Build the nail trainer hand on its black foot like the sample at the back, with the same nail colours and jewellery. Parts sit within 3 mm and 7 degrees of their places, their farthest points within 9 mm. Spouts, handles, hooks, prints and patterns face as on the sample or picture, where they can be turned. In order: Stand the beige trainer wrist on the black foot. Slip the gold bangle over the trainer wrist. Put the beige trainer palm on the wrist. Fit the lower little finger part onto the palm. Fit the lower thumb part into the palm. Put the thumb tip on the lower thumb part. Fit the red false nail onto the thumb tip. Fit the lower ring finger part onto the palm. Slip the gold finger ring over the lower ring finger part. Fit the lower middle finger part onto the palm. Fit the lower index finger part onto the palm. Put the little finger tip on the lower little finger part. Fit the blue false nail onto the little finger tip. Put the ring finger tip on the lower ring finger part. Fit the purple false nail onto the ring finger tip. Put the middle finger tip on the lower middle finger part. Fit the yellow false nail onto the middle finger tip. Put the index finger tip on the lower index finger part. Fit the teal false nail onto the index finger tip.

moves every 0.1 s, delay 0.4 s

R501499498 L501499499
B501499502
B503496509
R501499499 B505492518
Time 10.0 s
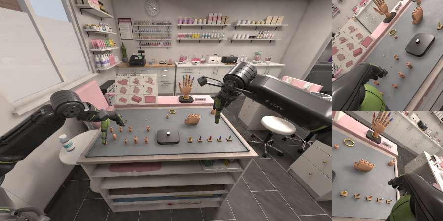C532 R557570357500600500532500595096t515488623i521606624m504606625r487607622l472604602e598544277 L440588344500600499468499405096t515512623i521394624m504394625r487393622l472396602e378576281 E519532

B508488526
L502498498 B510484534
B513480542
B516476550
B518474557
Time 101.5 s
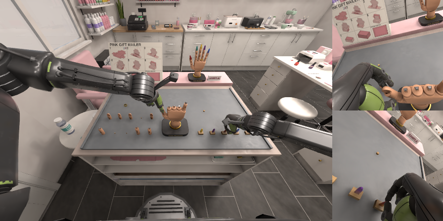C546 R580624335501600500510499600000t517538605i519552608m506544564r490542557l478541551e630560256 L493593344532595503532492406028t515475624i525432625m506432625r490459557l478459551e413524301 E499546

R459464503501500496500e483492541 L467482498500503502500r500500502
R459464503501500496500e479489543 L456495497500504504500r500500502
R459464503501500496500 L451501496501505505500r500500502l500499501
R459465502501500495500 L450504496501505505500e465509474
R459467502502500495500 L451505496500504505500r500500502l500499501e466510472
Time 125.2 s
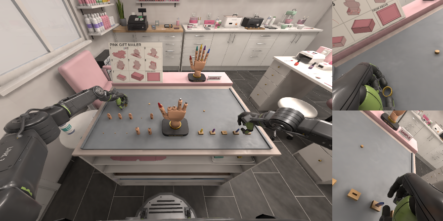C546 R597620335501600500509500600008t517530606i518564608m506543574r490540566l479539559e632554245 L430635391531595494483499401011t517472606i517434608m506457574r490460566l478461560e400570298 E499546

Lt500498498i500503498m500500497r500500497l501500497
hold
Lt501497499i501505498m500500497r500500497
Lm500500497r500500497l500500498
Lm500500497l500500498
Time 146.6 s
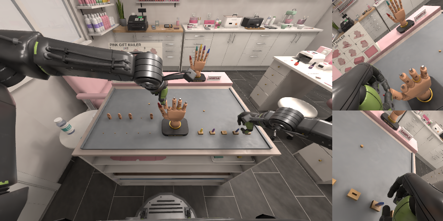C546 R596620335501600500509500600008t517530606i518564608m506543574r490540566l479539559e632554245 L498578341507600503496504400000t518463606i519447608m507455563r490457556l478458551e418519300 E499546

hold
hold
L498503499501501499500
L498507499501503499500
L498508499
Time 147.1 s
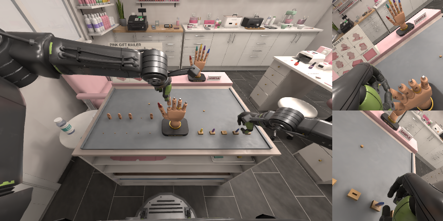C546 R596620335501600500509500600008t517530606i518564608m506543574r490540566l479539559e632554245 L501578345508600504496504400000t518463606i519447608m507455563r490457556l478458551e420520302 E499546

L499507499
L500507499
L500507499e504500501
L500510498
L501512499
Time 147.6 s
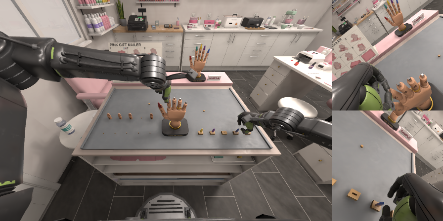C546 R596620335501600500509500600008t517530606i518564608m506543574r490540566l479539559e632554245 L500581345509600505493505400000t518463606i519447608m507455563r490457556l478458551e419522302 E499546

L501513499
L501513499
L501513498499500501500
L500511498
L500506498
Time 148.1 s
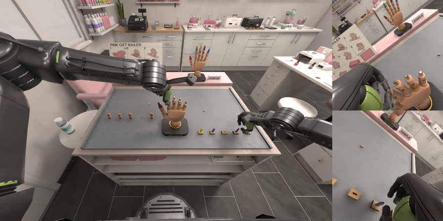C546 R597620335501600500509500600008t517530606i518564608m506543574r490540566l479539559e632554246 L501584346509599505493506400000t518464606i519447608m507455563r490457556l478458551e420522303 E499546

L499501499
L499500499
hold
hold
hold
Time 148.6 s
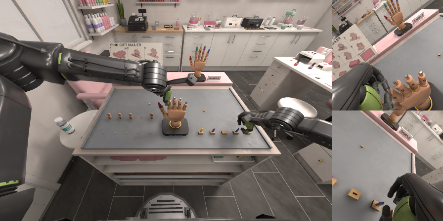C546 R597620335501600500509500600008t517530606i518564608m506543574r490540566l479539559e632554246 L501585346509599505493506400000t518464605i519447607m507455563r490457556l478458551e421523304 E499546

L500500498t502484491i503514490
L500499498t501494497i501506497
Lt500501500i500499500
L499498499t500503501i500497500
Lt500505501i500495500
L498497499t499510500i498487499m500501505r500500503l500500502
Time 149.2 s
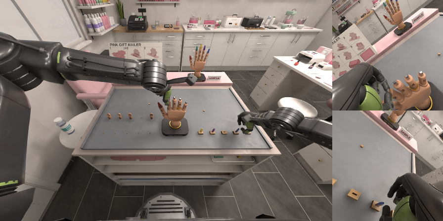C546 R596620335501600500509500600008t517530606i518564608m506543574r490540566l479539559e632554245 L501584345508600505493505400000t518464606i519447608m507455563r490457556l478458551e420522303 E499546

L498490499t499508502i498489500m500502507r500502506l500501503
L495484499t500502500i499493500m500502508r500501504l501502506
L485488502501499500500m499500506r500502505l500501504
L475497505501499501500m499500504r500501504l500500503
L464509507502499501500r500502503l500500502e474505491
L457520509502498501500r500500502e470511490
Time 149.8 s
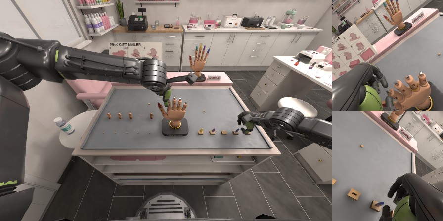C546 R596620335501600500509500600008t517530606i518564608m506543574r490540566l479539559e632554245 L501582345508600505493505400012t517473607i518436607m507456567r490457559l478459553e420522302 E499546

L454525510503498501500m500500501r500500502e469516490
L454527510503498502500l501500501e469518489
L455525509503498502500e471518487
L455525509503498501500l500501501e473519486
L455525509503498501500l500501501e474519485
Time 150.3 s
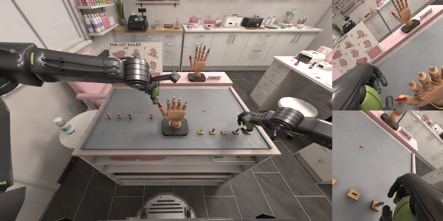C546 R596620335500600500509500600008t517530606i518564608m506543574r490540566l479539559e632554245 L486584349507599507495508400011t518472606i518434607m506457573r490460564l478460558e408523298 E499546

L454526510503498502500e477519485
L454526510503498502500e479518484
L454525510503498501500
L455525510503498501500
L457524509503498501500
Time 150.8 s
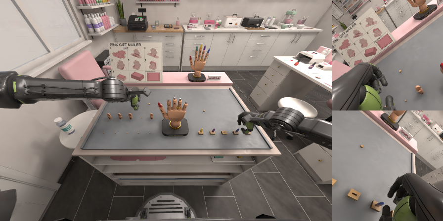C546 R597620335500600500509500600008t517530606i518564608m506543574r490540566l479539559e632554245 L461599355504599513499513401011t518472606i518434607m506457574r490460566l478461559e392534290 E499546

L461521508502498501500
L469518506502498501500e493508492
L482515503
L492511501
L497506500
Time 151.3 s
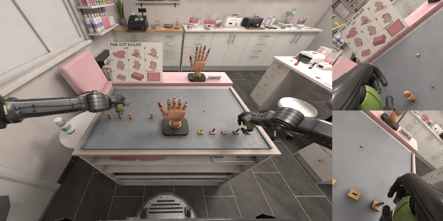C546 R597619335501600500509500600008t517530606i518564608m506543574r490540566l479539559e632554245 L437613361501598518502518402011t518472606i518434607m506457574r490460566l478461560e381544281 E499546

hold
hold
hold
hold
L500499499
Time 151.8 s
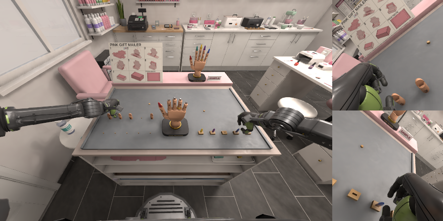C546 R597620335501600500509500600008t517530606i518564608m506543574r490540566l479539559e632554245 L427622363500598520503520402011t518472606i518434607m506457574r490460566l478461560e379548279 E499546

L501499499
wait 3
L500507499500500501500t500495500i500505500
L500514500
L499516500
L499512499i501505500
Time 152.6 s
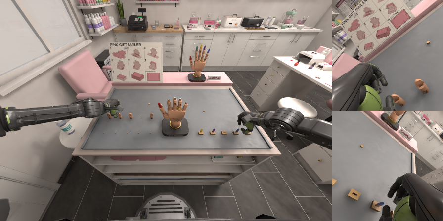C546 R597620335501600500509500600008t517530606i518564608m506543574r490540566l479539559e632554245 L428621363500598520503520402011t518472606i518434607m506457574r490460566l478461560e379548279 E499546

L500506499t500499500i501505500
Lt500499500
Lt500498501i500505500
Lt500498501i500505500
Lt500498501i499500500
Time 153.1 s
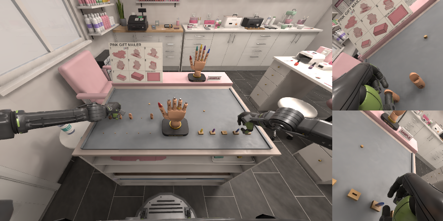C546 R597620335501600500509500600008t517530606i518564608m506543574r490540566l479539559e632554245 L428628364499598520503520402002t517466606i518440608m506457574r490460566l478461560e380551281 E499546

Lt500501499i500502498
Lt501498498i501504497m500499498r500500498l500500498
Lt501495497i501507496m500500497r500500497l501500497
L499499499m500500497
L499492499t501494498i501506497m500500497r500500497l501499497
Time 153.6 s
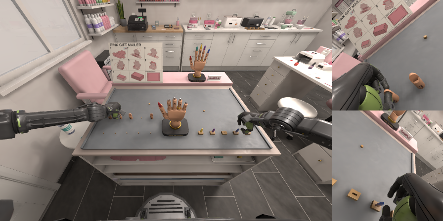C546 R597620335501600500509500600008t517530606i518564608m506543574r490540566l479539559e632554246 L428628364499598520503520402000t517464606i518443608m506457574r490460566l478461560e380551281 E499546

L501483499m500500497r500500497
L506471498m500500497l501499498e500483498
L512462497t501493497i501506498m500500497r500500497l500500498
L522459495500500501500
L530459494500500502500i501506497m500500497r500499497l500500498
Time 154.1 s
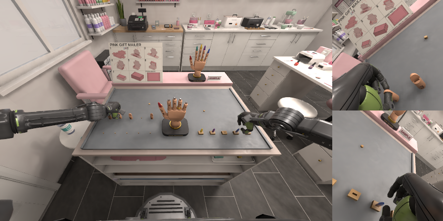C546 R597620335501600500509500600008t517530606i518564608m506543574r490540566l479539559e632554245 L428626364499598520503520402000t517464606i519445607m506457570r490460562l479460556e380551280 E499546

L534461494499499502500
L535461494499499502500m500500497r500499498l500499498e518475515
L535461493499500502500e520472514
L535460493499500502500
L534461492m500498499r499499499l500499499
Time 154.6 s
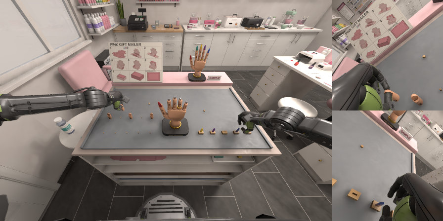C546 R597619335501600500509500600008t517530606i518564608m506543574r490540566l479539559e632554245 L439605362497598520503520402000t518464606i519445608m506457566r490459558l479460553e382541282 E499546

L534462493500499502500
L535463493
L536466493499500502500e531475510
L537471493499500502500e534476510
L539476492499499502500e537480511
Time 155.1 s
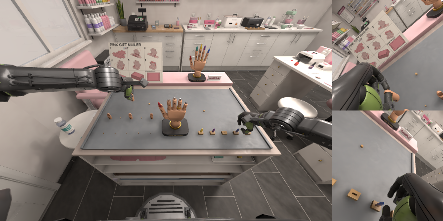C546 R597620335501600500509500600008t517530606i518564608m506543574r490540566l479539559e632554245 L458585358493598518503519402000t518464606i519445608m506455563r490458557l478459551e393528289 E499546

L541482492499499502500e539485511
L544487492e543488511
L545493491500500502500
L547498490500500502500
L549502490499499502500
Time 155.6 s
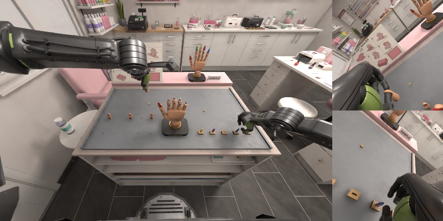C546 R597620335501600500509500600008t517530606i518564608m506543574r490540566l479539559e632554245 L479569355489598517504517402000t518464606i519445608m506455563r490458556l478458551e411515295 E499546

L549504491499499502500e554500506
L548505490500500502500e553503503
L545505491500500502500e548516506
L531510493e533525510
L516515495500500501500e519524510
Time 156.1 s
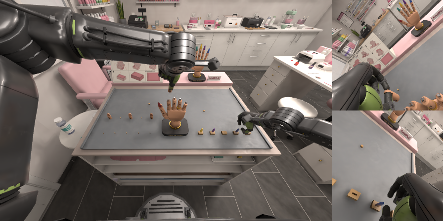C546 R596620335501600500509500600008t517530606i518564608m506543574r490540566l479539559e632554245 L505567350484598515504516401000t518464606i519445608m506455563r490458556l478458551e436512301 E499546

L504515498e509519508
L498513499e502515506
L498507498
hold
hold
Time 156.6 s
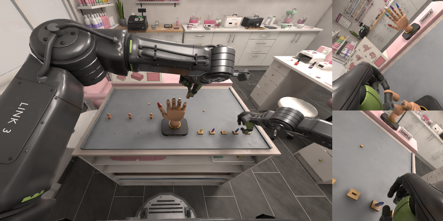C546 R596620335501600500509500600008t517530606i518564608m506543574r490540566l479539559e631554245 L523574347481597515504516401000t518464606i519445608m506455563r490458556l478458551e456520304 E499546

hold
hold
hold
L497499499
L497499499
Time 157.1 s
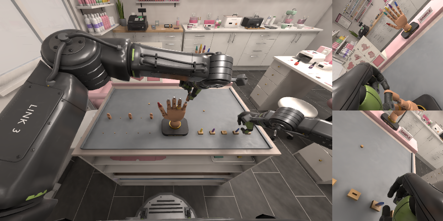C546 R596619335500600500509500600008t517530606i518564608m506543574r490540566l479539559e631554245 L523576346481597515504516401000t518464606i519445608m506455563r490458556l478458551e456523306 E499546

hold
hold
R499506500t500505500i500495500 L498500498498498500500
R498513501 L497502498496496500500e504511504
R498514500i500495500 L497505498496497500500
R499511499i500495500 L497507499e501511504
